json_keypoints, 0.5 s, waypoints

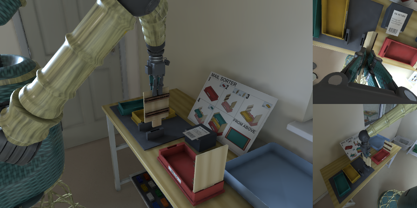R 641 13 1084, 0 0 -100, 2 -100 0, 7. Camera 187 -883 1522, 40 80 -45, 89 -46 -1
{"arm": {"points": [641.2, 13.7, 1203.9, 641.0, 26.8, 1083.8, 641.5, -0.4, 1083.9]}}

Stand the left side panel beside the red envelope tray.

{"arm": {"points": [643.0, -98.8, 1219.1, 643.8, -88.2, 1099.2, 643.7, -108.2, 1099.1]}}
